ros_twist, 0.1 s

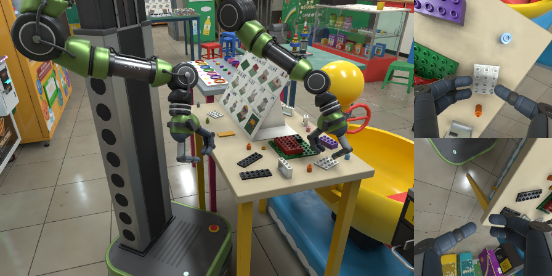R 260 -152 84, 40 15 -90, 28 92 27, 19, tips 0 -19 130, 12 17 131, -12 17 131. L 578 92 29, 0 0 -100, 87 -49 0, 34, tips 0 26 129, 12 -25 130, -12 -25 130. Base. Camera 605 -820 542, -39 80 -46, 90 43 -3

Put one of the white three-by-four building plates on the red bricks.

right_twist: {linear: {x: 0.000, y: 0.000, z: 0.000}, angular: {x: 0.00, y: 0.00, z: 0.00}}
right_gripper: {position: 0.019}
right_thumb: {thumb_x: 0.000, thumb_y: 0.000, thumb_z: 0.000}
right_index: {index_x: 0.000, index_y: 0.000, index_z: 0.000}
right_middle: {middle_x: 0.000, middle_y: 0.000, middle_z: 0.000}
left_twist: {linear: {x: 0.002, y: -0.022, z: -0.044}, angular: {x: -0.01, y: -0.04, z: 0.00}}
left_gripper: {position: 0.034}
left_thumb: {thumb_x: 0.000, thumb_y: 0.000, thumb_z: 0.000}
left_index: {index_x: 0.000, index_y: 0.000, index_z: 0.000}
left_middle: {middle_x: 0.000, middle_y: 0.000, middle_z: 0.000}
cmd_vel: {linear: {x: 0.000, y: 0.000}, angular: {z: 0.00}}
